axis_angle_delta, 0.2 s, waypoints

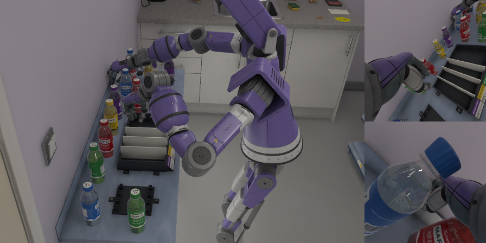R 726 -292 69, 35 -19 -92, 92 22 31, 12, tips 15 33 125, 24 60 125, 6 60 125, -10 40 66. L 421 239 244, 0 0 -100, -94 35 0, 17, tips 15 -31 124, 24 -63 125, 7 -63 125, -10 -41 66. Base. Camera 0 1376 1082, 18 -80 -58, -97 -23 3

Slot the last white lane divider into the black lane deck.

right position: 0.0 0.0 -0.8; gripper: 0.2; thumb: 0.0 0.6 0.0; index: 0.0 -0.4 0.0; middle: 0.0 -0.5 0.0; ring: 0.0 0.0 0.0
left position: 0.0 0.0 0.0; thumb: 0.0 0.0 0.0; middle: 0.0 0.0 0.0; ring: 0.0 0.1 0.1
base: 0.0 0.0 0.0
